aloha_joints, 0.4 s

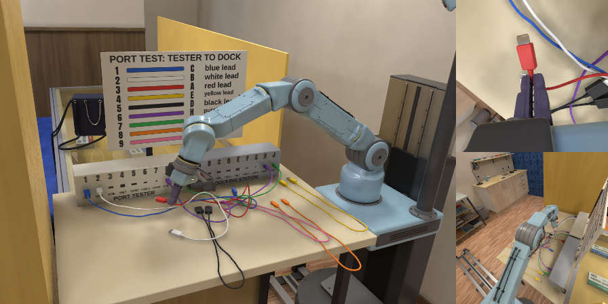R joints -2 51 6 61 -19 53 38, 787 61 70, 39 5 -92, -65 -70 -31, 3. Torso joints 429. Base. Camera 1057 973 599, -39 -84 -38, -91 41 5
[-0.035, 0.885, 0.096, 1.058, -0.328, 0.930, 0.670, 0.04, 0.429, 0.000, 0.000, 0.000]

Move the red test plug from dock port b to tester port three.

[-0.038, 0.925, 0.100, 1.144, -0.302, 0.805, 0.695, 0.00, 0.429, 0.000, 0.000, 0.000]
